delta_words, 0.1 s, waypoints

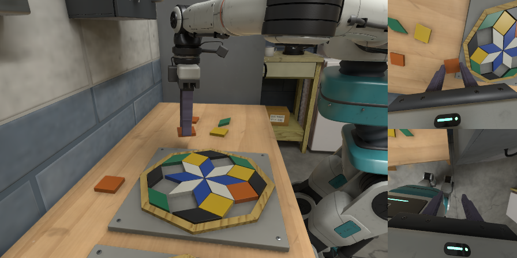R 436 30 950, 0 100 0, 40 0 92, 60. L -28 245 595, -5 100 -1, 13 0 -99, 46. Base. Camera 310, -1 39 92, 100 2 0

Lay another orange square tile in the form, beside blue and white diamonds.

R left 1 tipaway 0 L left 17 near 96 cw 1 close 2 B500500500
